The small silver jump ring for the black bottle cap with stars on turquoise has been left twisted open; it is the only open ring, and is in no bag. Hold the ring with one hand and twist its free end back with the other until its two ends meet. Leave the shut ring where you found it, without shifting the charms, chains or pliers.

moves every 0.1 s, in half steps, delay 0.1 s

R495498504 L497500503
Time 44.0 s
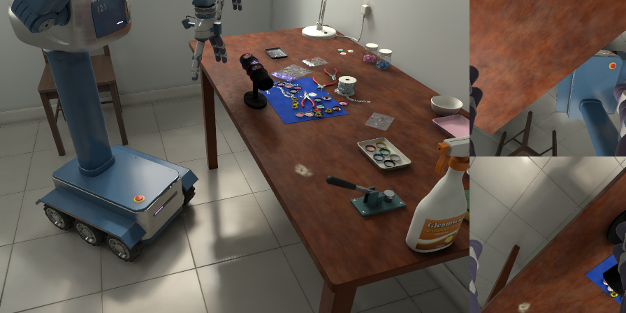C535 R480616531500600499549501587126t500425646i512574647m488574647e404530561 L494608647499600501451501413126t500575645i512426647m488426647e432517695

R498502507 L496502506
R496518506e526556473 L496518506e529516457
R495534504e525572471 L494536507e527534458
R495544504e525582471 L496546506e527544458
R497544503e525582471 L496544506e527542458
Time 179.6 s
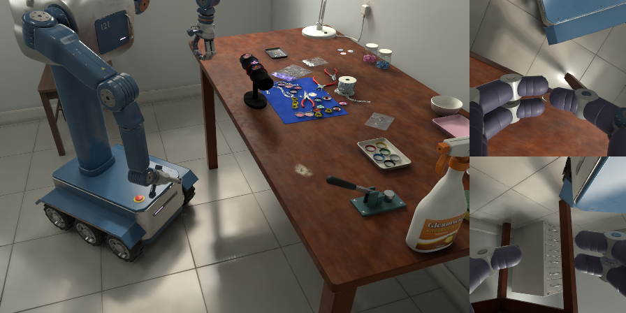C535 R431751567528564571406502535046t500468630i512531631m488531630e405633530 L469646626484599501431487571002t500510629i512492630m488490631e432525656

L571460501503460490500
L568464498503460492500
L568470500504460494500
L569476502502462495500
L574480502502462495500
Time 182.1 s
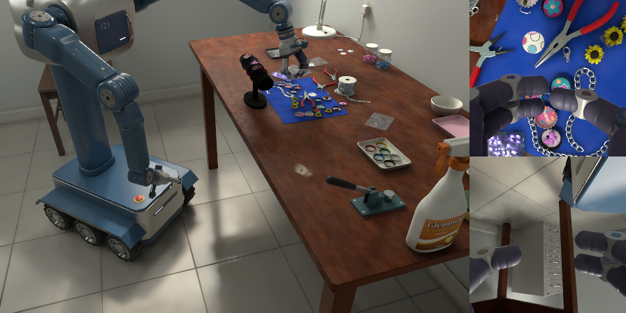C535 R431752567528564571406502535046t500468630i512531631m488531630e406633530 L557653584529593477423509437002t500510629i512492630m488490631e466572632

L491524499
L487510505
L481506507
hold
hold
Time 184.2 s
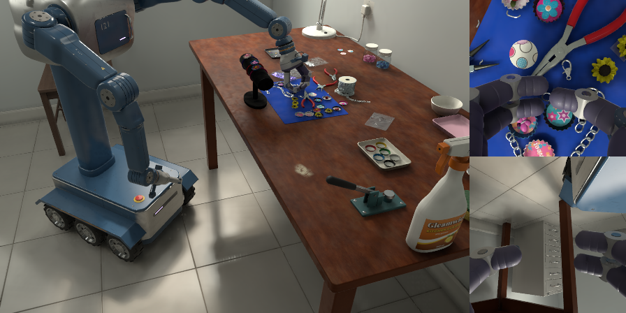C535 R431751567528564571406502535046t500468630i512531631m488531630e405633530 L559662581533591475423511437002t500510629i512492630m488490631e468579630

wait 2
L483508511
Lt500499500
Lt500499500m500501500
Lt500501500i500499500m500499500
Lt500503500i500497500m500497500
hold
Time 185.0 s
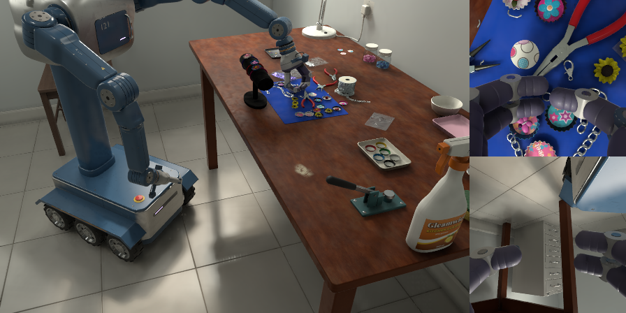C535 R431751567528564571406502535046t500468630i512531631m488531630e405633530 L559662581533591475423511437002t500510630i512492630m488490631e468580630

Lt500502500m500498500
Li500498501
hold
hold
Lm500501499
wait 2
L481502507499498503500
L484498502496496501500
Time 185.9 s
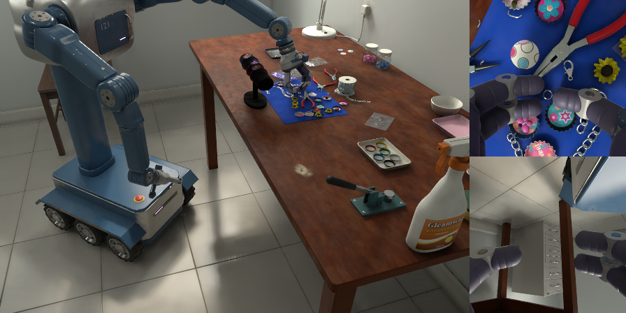C535 R431751567528564571406502535046t500468630i512531631m488531630e405633530 L559662581534591475423511437007t500513629i512489631m488488630e468579630

L486498497490492502500
L488502490484488502500
L489506489484488502500
L489510493488492502500
L487510499493496503500
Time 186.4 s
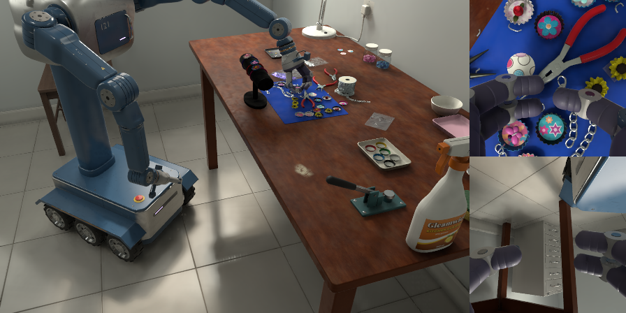C535 R431751567528564571406502535046t500468630i512531631m488531630e405633530 L561661577536588468429503430007t500513629i512489631m488488630e468580630

L483512506
hold
hold
hold
hold
L478510510
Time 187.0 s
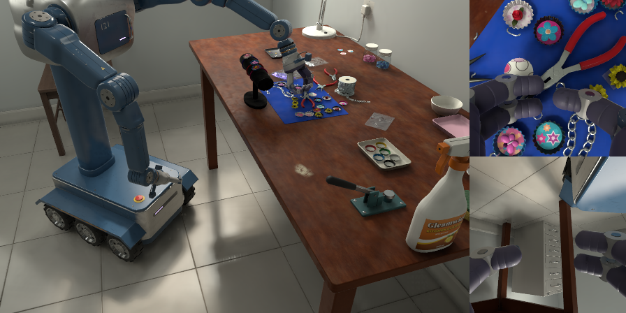C535 R431751567528564571406502535046t500468630i512531631m488531630e406633530 L561662576536587466429501429007t500513629i512489631m488488630e468582630

L478512510
L478510510
L477508513
L477506513500500500500
L478504515
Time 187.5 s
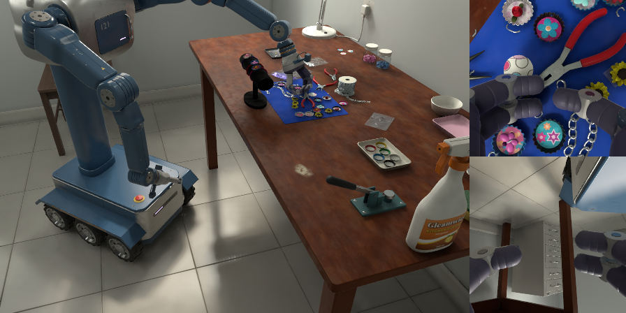C535 R431751567528564571406502535046t500468630i512531631m488531630e405633530 L561663577536587466429502429007t500513629i512489631m488488630e468581631

hold
L483502511
hold
L484502508
L484498508
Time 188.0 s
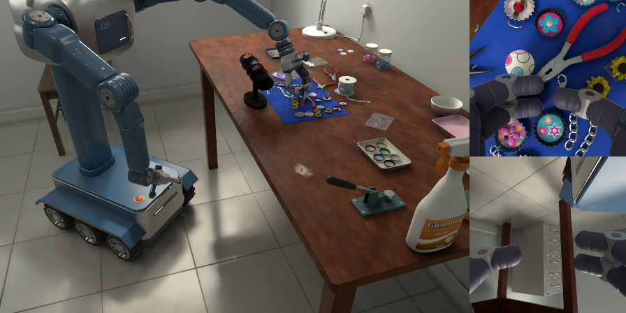C535 R431751567528564571406502535046t500468630i512531631m488531630e405633530 L560662578536587466429502429007t500513629i512489631m488488630e468578631

L486490508
L486478508
L485470510500500500500
L485478510
hold
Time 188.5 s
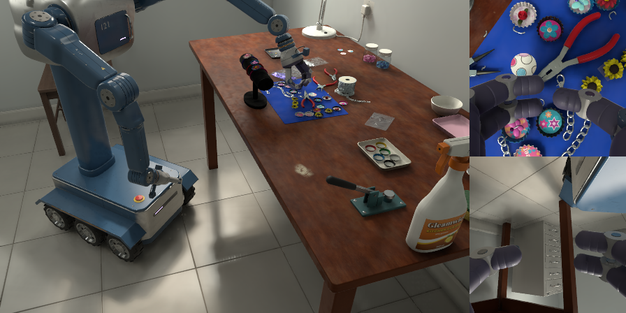C535 R431751567528564571406502535046t500468630i512531631m488531630e405633530 L560657578536587466429502429007t500513629i512489631m488488630e467575632

hold
hold
hold
hold
L491514499
L493528494501500502500
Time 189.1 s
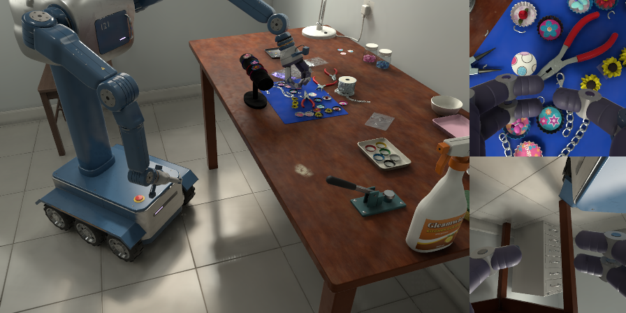C535 R431751567528564571406502535046t500468630i512531631m488531630e405633530 L559657578536587466429502429007t500513629i512489631m488488630e467574632

L493530494
L489524500
L483518506
L482514509
hold
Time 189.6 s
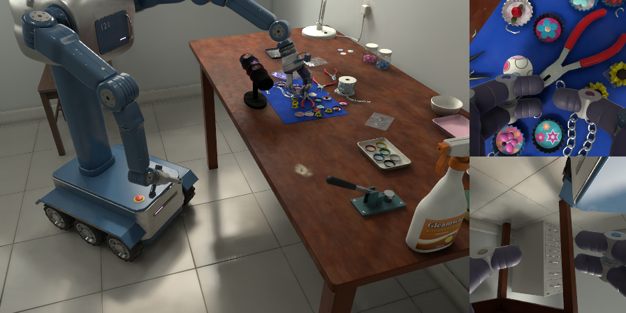C535 R431751567528564571406502535046t500468630i512531631m488531630e406633530 L561663576536587466429502429007t500513629i512489631m488488630e468581630

hold
Lm500500501
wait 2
L480508510
L479506512
L477506513m500499500
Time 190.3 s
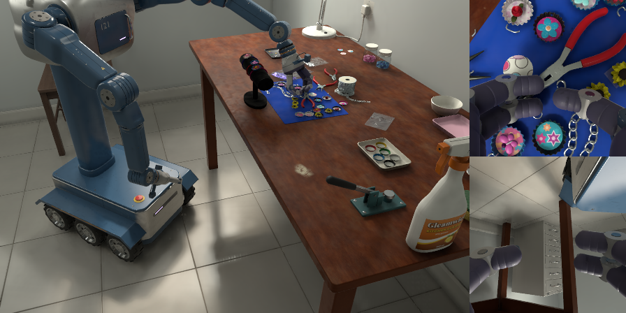C535 R431751567528564571406502535046t500468630i512531631m488531630e405633530 L561663576536587466429502429007t500513629i512489631m488488631e468581630

L479506512
L481504512
L483502511
L483502511
L484502508
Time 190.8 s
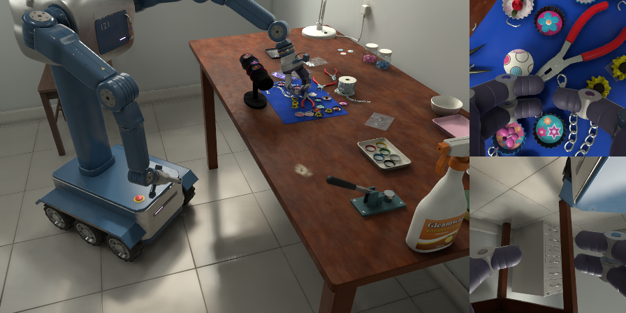C535 R431751567528564571406502535046t500468630i512531631m488531630e405633530 L560663578536587466429502429008t500513629i512489631m488488630e468579631

L486496508
L487488505
L486474508500500500500
L483464511
L485474510
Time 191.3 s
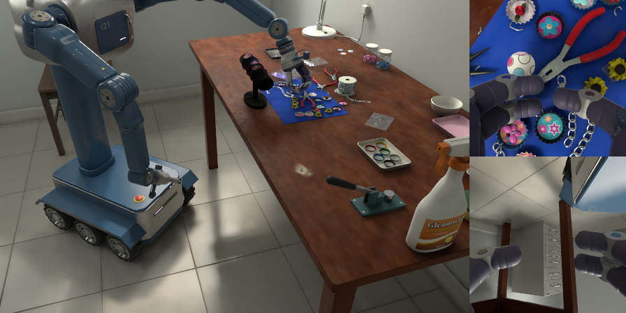C535 R431752567528564571406502535046t500468630i512531631m488531630e405633530 L560660578536587466429502429008t500513629i512489631m488488631e467577631

L486492508
hold
L489502506
hold
hold
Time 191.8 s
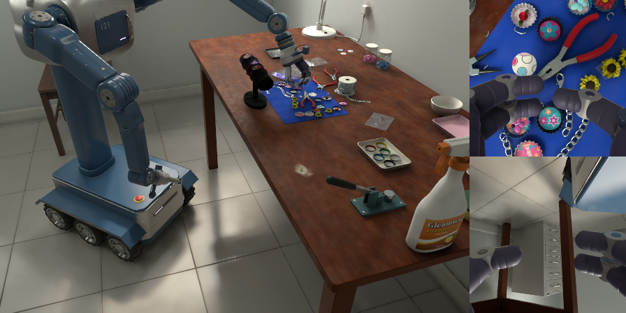C535 R431752567528564571406502535046t500468630i512531631m488531630e405633530 L559657578536587466429502429008t500513629i512489631m488488631e467573632

hold
L489502504
hold
hold
hold
L488484509
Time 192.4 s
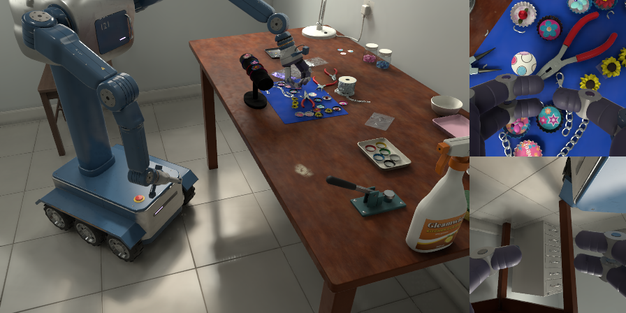C535 R431751567528564571406502535046t500468630i512531631m488531630e405633530 L559657578536587466429502429008t500513629i512489631m488488631e467573632

L486468514501500502500t500506500i500494500m500494500
L479442525504500505500t500517501i500482500m500482500
L472426538505500509500t500520501i500479501m500480501
L469422554511502511500t500515501
L470430567514504514500
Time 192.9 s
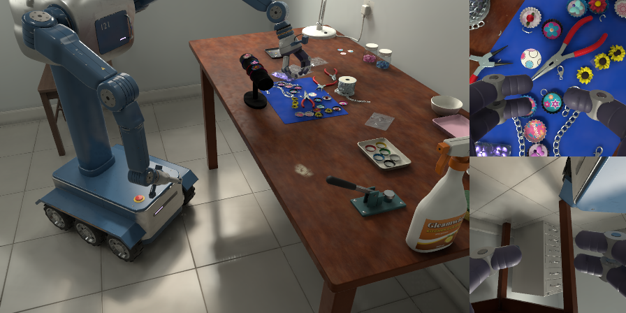C535 R431751567528564571406502535046t500468630i512531631m488531630e405633530 L557646583534589468429501429034t500526630i512475631m488475631e465564635

L473438576516506515500t500503501
L474444583517508517500t500501500
L470450584517508517500
L466452586519508516500
L460456586518510514500
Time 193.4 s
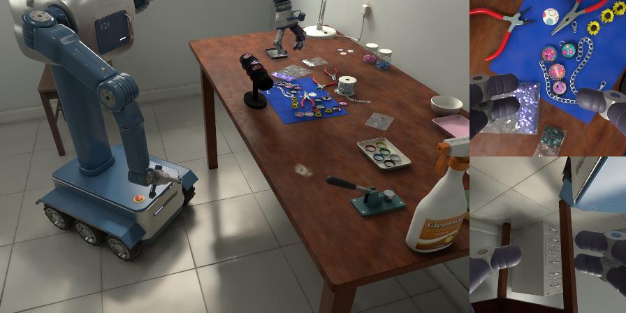C535 R431751567528564571406502535046t500468630i512531631m488531630e405633530 L551631601520596479425501434050t500534631i512467632m488467632e462554645

L458460582516510515500
L462468570514508514500
L471478554511506511500
L478486538507504508500
L484492525506502504500
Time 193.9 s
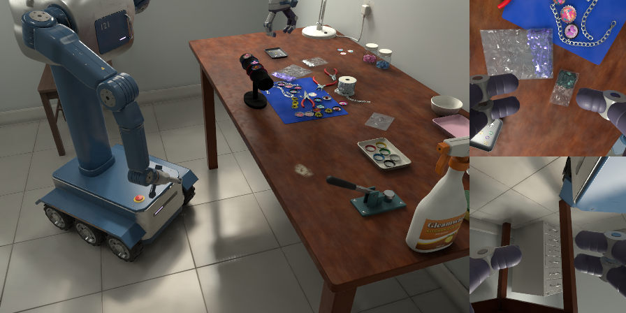C535 R431751567528564571406502535046t500468630i512531631m488531630e405633530 L542622620508599490420500440050t500534631i512467632m488467632e459547654

L489496515
hold
hold
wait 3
L496496501
hold
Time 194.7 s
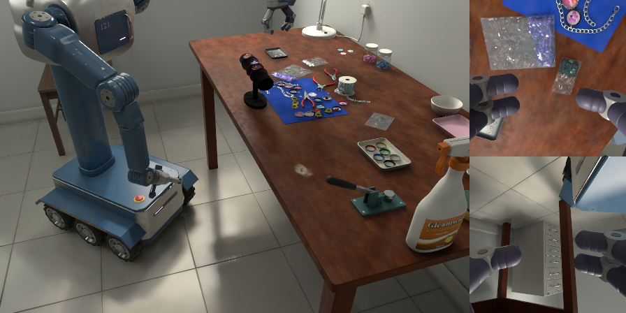C535 R431751567528564571406502535046t500468630i512531631m488531630e405633530 L541621623506600492419500441050t500534631i512467632m488467632e459546656

L494498502
hold
hold
hold
hold
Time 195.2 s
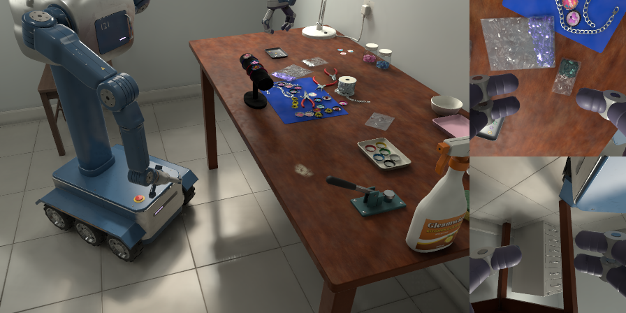C535 R431751567528564571406502535046t500468630i512531631m488531630e405633530 L541621622506600492419500441050t500534631i512467632m488467632e459546655

hold
hold
hold
hold
hold
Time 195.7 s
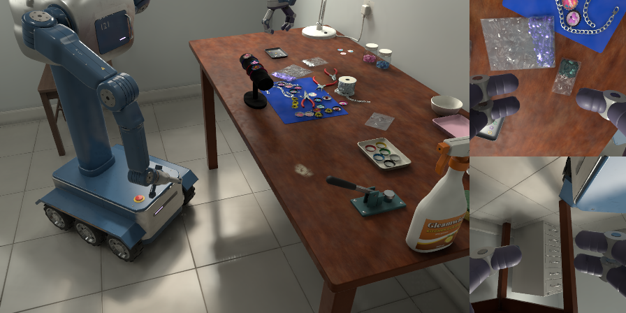C535 R431751567528564571406502535046t500468630i512531631m488531630e405633530 L541621622506600492419500441050t500534631i512467632m488467632e459546655

done
